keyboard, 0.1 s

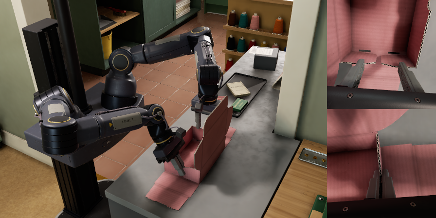R 26 856 927, 43 87 -25, -52 1 -85, 2. L 127 815 1112, 0 100 0, -85 0 52, 61. Base. Camera 888, -2 55 84, 100 4 0

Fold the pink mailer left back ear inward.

R> x2
